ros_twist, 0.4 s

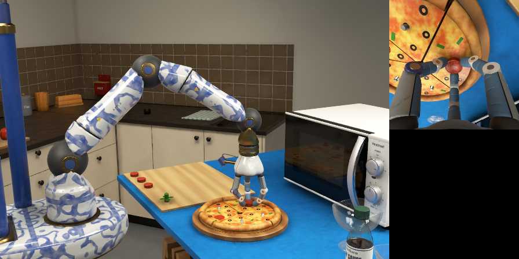R 563 -156 40, 1 0 -100, 100 7 1, 26, tips 0 -21 146, 18 10 146, -18 11 147. Base. Camera -159 -1321 579, 41 88 -22, 90 -43 -2

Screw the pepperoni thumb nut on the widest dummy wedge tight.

twist: {linear: {x: 0.002, y: -0.001, z: 0.000}, angular: {x: 0.03, y: 0.00, z: -1.96}}
gripper: {position: 0.011}
thumb: {thumb_x: 0.000, thumb_y: 0.000, thumb_z: 0.000}
index: {index_x: 0.000, index_y: 0.000, index_z: 0.000}
middle: {middle_x: 0.000, middle_y: 0.000, middle_z: 0.000}
cmd_vel: {linear: {x: 0.000, y: 0.000}, angular: {z: 0.000}}
